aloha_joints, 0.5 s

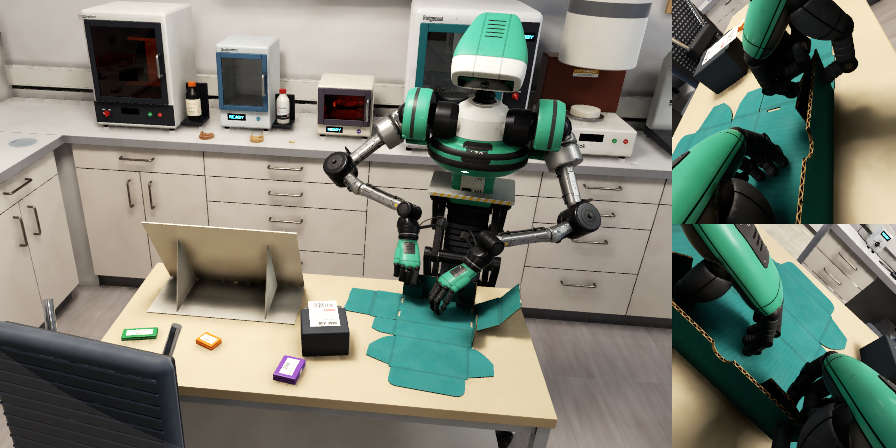R joints 28 51 -57 120 20 -64 53, 414 -134 879, 0 -1 -100, 98 21 0, 6, tips 17 30 105, 19 58 105, 6 44 69, -10 40 61, -21 40 56. L joints 37 26 -59 94 44 -55 -3, 448 -21 857, 0 0 -100, -56 83 0, 64, tips 15 -7 124, 21 -88 125, 4 -85 124, -13 -88 121, -27 -89 109. Torso joints 352. Base. Camera 1912 17 1818, -87 -22 -45, -26 96 3
[0.649, 0.448, -1.033, 1.633, 0.775, -0.964, -0.054, 0.67, 0.015, -0.007, 0.124, 0.021, -0.088, 0.125, 0.004, -0.085, 0.124, -0.013, -0.088, 0.121, -0.027, -0.089, 0.109, 0.492, 0.895, -1.003, 2.091, 0.343, -1.121, 0.922, 0.06, 0.017, 0.030, 0.105, 0.019, 0.058, 0.105, 0.006, 0.044, 0.069, -0.010, 0.040, 0.061, -0.021, 0.040, 0.056, 0.352, 0.000, 0.000, 0.000]

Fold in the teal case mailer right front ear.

[0.637, 0.442, -1.046, 1.594, 0.776, -0.946, -0.073, 0.66, 0.015, -0.009, 0.125, 0.021, -0.086, 0.125, 0.004, -0.087, 0.126, -0.013, -0.088, 0.121, -0.027, -0.089, 0.109, 0.500, 0.887, -1.003, 2.080, 0.350, -1.124, 0.915, 0.00, 0.018, 0.037, 0.104, 0.019, 0.054, 0.105, 0.006, 0.044, 0.066, -0.010, 0.040, 0.058, -0.021, 0.041, 0.052, 0.351, 0.000, 0.000, 0.000]
